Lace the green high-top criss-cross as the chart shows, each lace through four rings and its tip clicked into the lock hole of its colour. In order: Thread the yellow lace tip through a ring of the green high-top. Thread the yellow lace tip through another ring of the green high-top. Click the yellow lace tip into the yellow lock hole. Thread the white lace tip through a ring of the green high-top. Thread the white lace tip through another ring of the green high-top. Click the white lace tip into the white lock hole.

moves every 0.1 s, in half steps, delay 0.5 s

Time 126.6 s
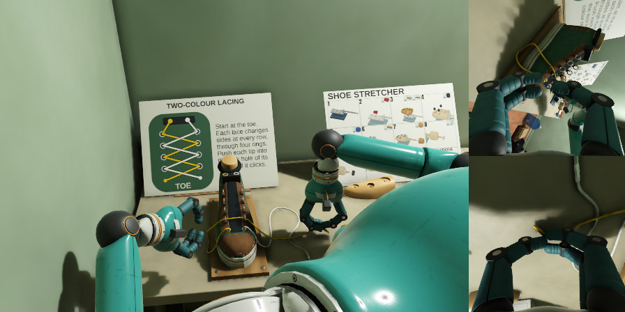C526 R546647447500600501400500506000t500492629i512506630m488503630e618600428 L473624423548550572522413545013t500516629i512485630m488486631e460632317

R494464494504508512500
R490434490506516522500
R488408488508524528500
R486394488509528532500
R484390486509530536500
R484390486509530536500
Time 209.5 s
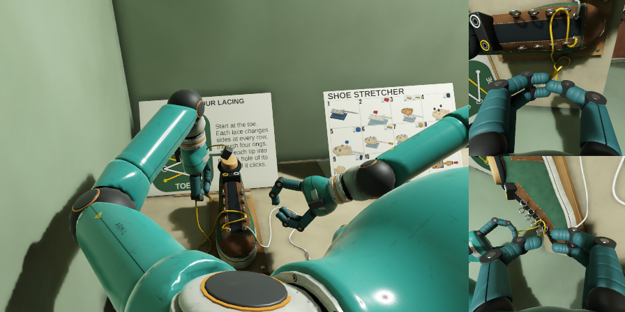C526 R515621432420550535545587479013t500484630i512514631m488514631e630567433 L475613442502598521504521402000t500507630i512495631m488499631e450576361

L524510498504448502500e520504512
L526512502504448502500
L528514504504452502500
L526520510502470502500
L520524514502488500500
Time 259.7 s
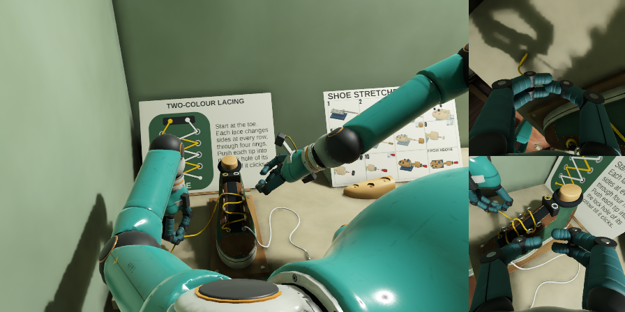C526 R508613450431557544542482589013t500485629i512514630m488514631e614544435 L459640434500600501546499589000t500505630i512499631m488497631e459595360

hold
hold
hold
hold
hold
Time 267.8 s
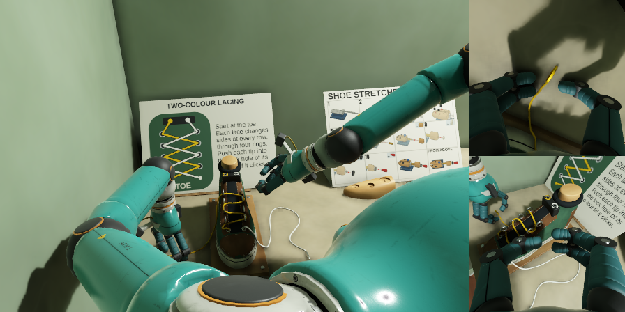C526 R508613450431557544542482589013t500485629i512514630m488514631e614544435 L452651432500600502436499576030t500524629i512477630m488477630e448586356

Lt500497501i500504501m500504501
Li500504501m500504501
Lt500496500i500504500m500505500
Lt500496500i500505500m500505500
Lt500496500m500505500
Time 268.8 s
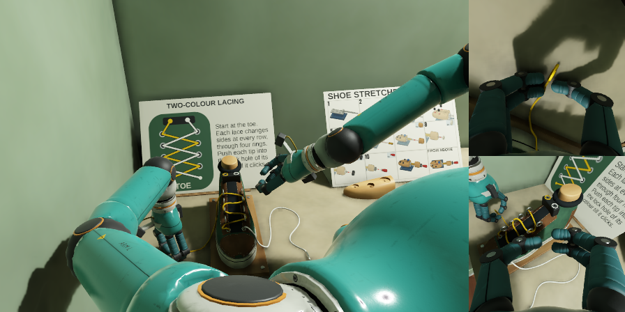C526 R508613450431557544542482589013t500485629i512514630m488514631e614544435 L453651432500600502436499576006t500514629i512490630m488491630e448586356

Lt500496500i500505500m500505500
Lt500496500i500499500
Lt500496500m500502500
Lt500495500
Lt500500499i500502499
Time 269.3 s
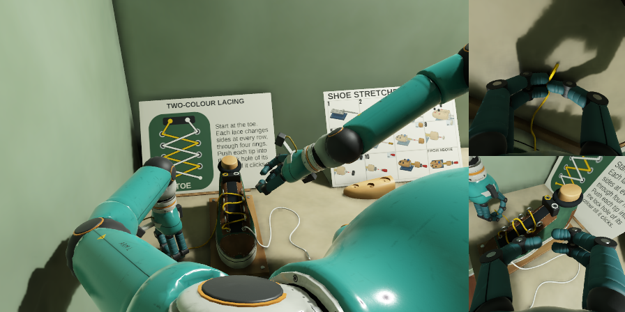C526 R508613450431557544542482589013t500485629i512514630m488514631e614544435 L453651432500600502436498576000t500508629i512495630m488497630e448586356

Lt500498498i500504499m500503499
Lt500496496i500506497m500505497
hold
Li500505498
L500500500
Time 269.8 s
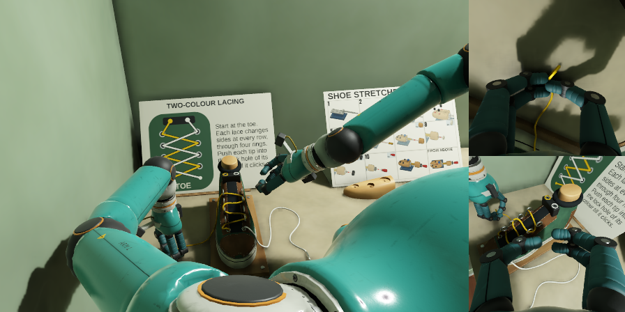C526 R508613450431557544542482589013t500485629i512514630m488514631e614544435 L453651432500600502436498576000t500506630i512494631m488498631e448586356

L500492500e496488502
L500480500
L500470500t500496498i500503498
L500474500t500497499i500502499m500502499
L500482500t500498499
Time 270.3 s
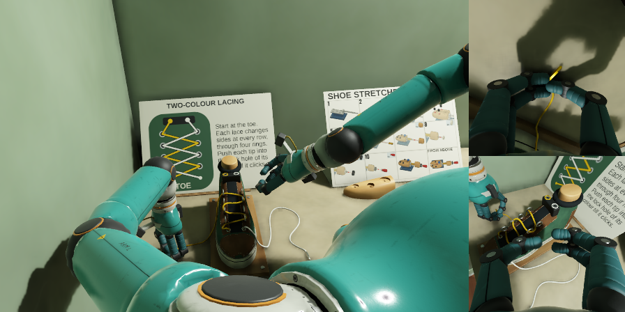C526 R508613450431557544542482589013t500485629i512514630m488514631e614544435 L453651432500600502436499576000t500507629i512496630m488499630e448586356

hold
hold
hold
hold
hold
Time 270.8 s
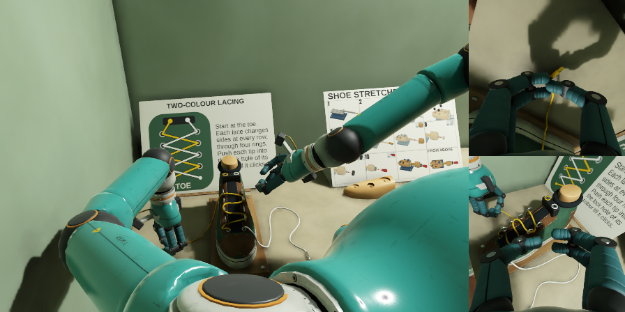C526 R508613450431557544542482589013t500485629i512514630m488514631e615544435 L453645432500600502436499576000t500507630i512496631m488499631e446582356

hold
hold
hold
hold
hold
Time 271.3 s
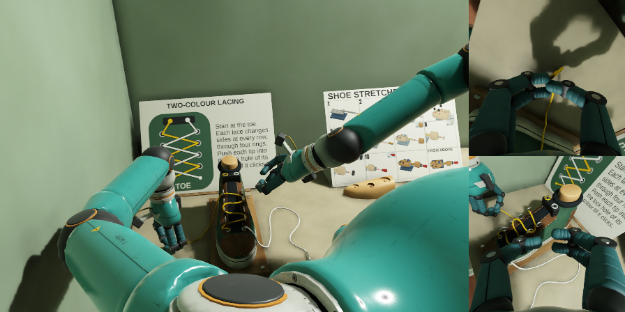C526 R508613450431557544542482589013t500485629i512514630m488514631e614544435 L453645432500600502436499576000t500507630i512496631m488499631e446582356

L504490506500500498500t500497498i500503498m500503498
L510478512502498496500t500495496i500504497m500504497
L518458522504496492500t500493495i500506496m500506496
L523442530504494488500
L527434534504494486500
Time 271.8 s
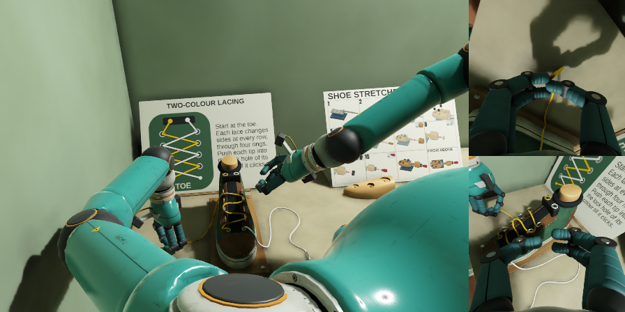C526 R508613450431557544542482589013t500485629i512514630m488514631e614544435 L453645432500600502436499576000t500507630i512496631m488499631e446582356

L529432534506494484500
L529430536506492484500
L529430536506492482500
L529432534510490476500
L527436532512486470500
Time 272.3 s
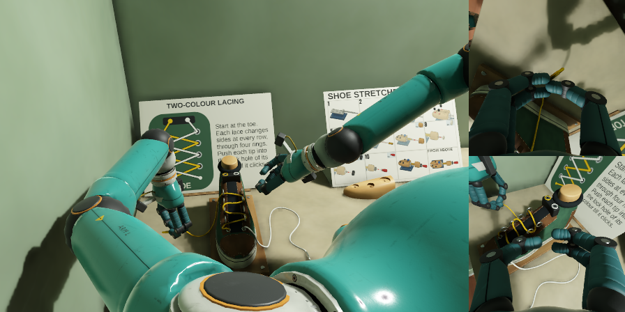C526 R508613450431557544542482589013t500485629i512514630m488514631e614544435 L458632438509599505433502574000t500507629i512496631m488499630e450576360

L524442528515482462500m500506497
L522448524517482458500
L518458520517480458500t500493495m500506496
L518462518519480458500t500493496m500506497
L518466516519482458500t500493495m500506496e470534474
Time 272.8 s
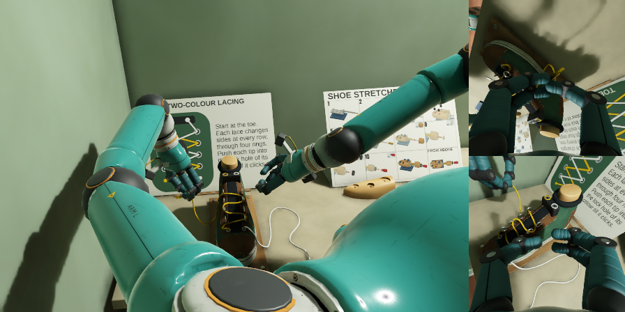C526 R508613450431557544542482589013t500485629i512514630m488514631e614544435 L467613448529595515427511568000t500507629i512496631m488499630e454569365

L516470516517482458500e476538474
L518476516517482456500t500491494i500507495m500508495e482548474
L520482516519480456500t500490493i500508494e488558472
L520488514519480458500t500488492i500510494m500510494
L522494514517482458500t500487491i500511493m500511493
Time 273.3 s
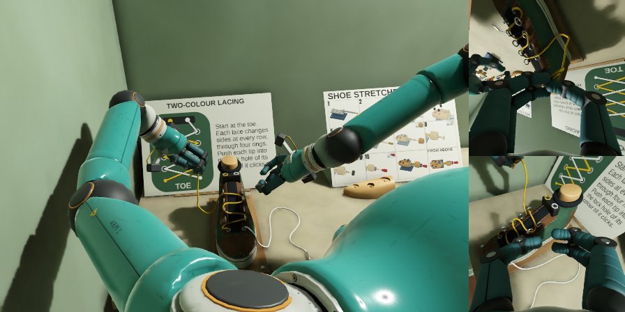C526 R508613450431557544542482589013t500485629i512514630m488514631e614544435 L473600454558573537424531558000t500507629i512496631m488499630e448574360

L524506514517482456500t500486490i500512492m500512492
L526510514519482456500t500487490i500511492
L528514516519480458500t500486490i500512492
L530518516517482460500t500487490i500511492
L522526512510488474500t500489492i500509493m500509494
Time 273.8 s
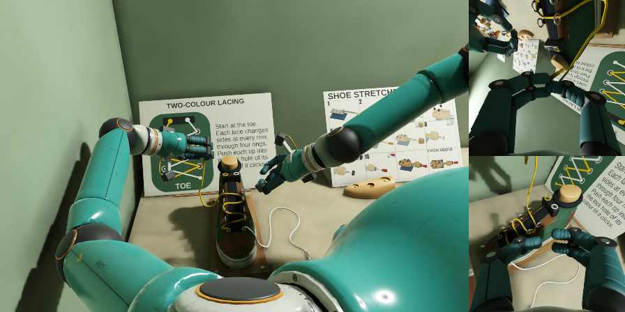C526 R508613450431557544542482589013t500485629i512514630m488514631e614544435 L478595459572538558432552551000t500506629i512497631m488499631e446590352

L514528510504494488500t500490493i500509494
L508522506502498496500t500495496i500507496m500501500
L504516502
L502508500500500498500
hold
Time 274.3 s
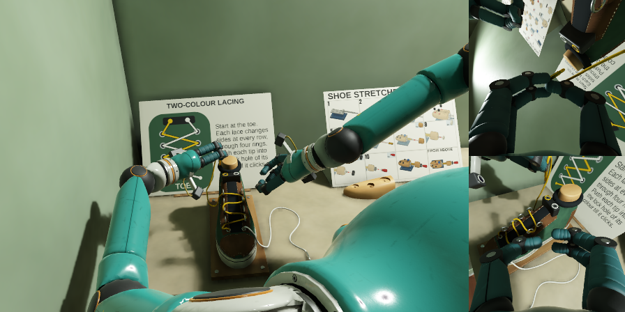C526 R508613450431557544542482589013t500485629i512514630m488514631e614544435 L485598463569503572445567550000t500504629i512496631m488505627e456609348

hold
hold
hold
hold
L500500500496500498500
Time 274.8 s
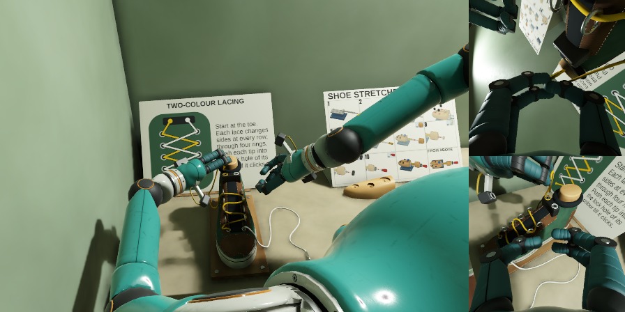C526 R508613450431557544542482589013t500485629i512514630m488514631e614544435 L486602464568500573447568550000t500505629i512496631m488505628e459612348

L500502500492500496500
L500504500486500492500
L500506502480500488500
L498506502480498488500
L498508502486498490500
L500510500492500494500
L500508500
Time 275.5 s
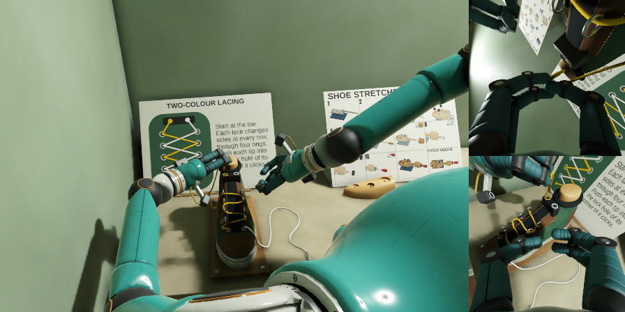C526 R508613450431557544542482589013t500485629i512514630m488514631e614544435 L486602464569502573449573546000t500505629i512496631m488505628e458611348

L500506500
hold
L500504500
hold
Lt500494496
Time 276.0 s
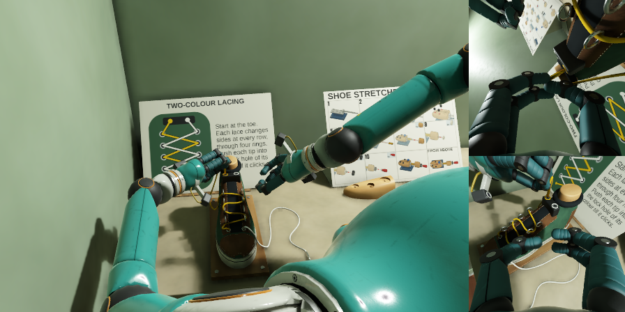C526 R508613450431557544542482589013t500485629i512514630m488514631e614544435 L486604465568505573455581537000t500505629i512496631m488505628e457610348

Lt500492495i500509495m500502499
Lt500490493i500510493m500504497
L500506500t500489492i500512492m500505496
L500512500t500488490i500513491m500506495
R500500500 L500516500t500487490i500514491m500507495e498502498
L500520500t500488490
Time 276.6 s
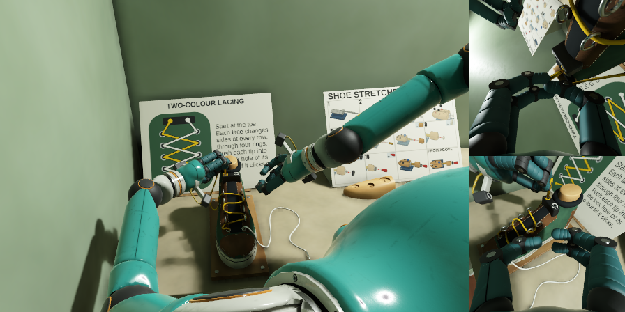C526 R508613450431557544542482589013t500485629i512514630m488514631e614544435 L486605465568505573455581537000t500504629i512496631m488504628e458610348

L498522500
L498522500
hold
L496522500
hold
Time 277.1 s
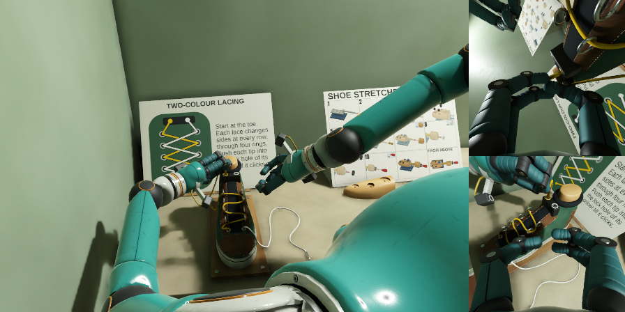C526 R508613450431557544542482589013t500485629i512514630m488514631e614544435 L486606465569504573455581538000t500502628i512495632m488505627e458610348

hold
hold
hold
L498512500
L498504500
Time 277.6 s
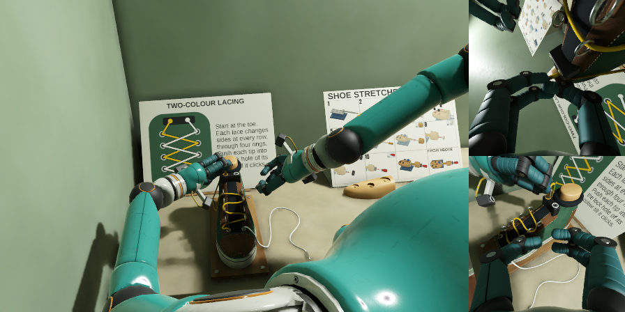C526 R509613450431557544542482589013t500485629i512514630m488514631e614544435 L486606464569504573455581538000t500501628i512494632m488504628e458611348

L498502502
L498500502
Li500516490
hold
Lt500490493
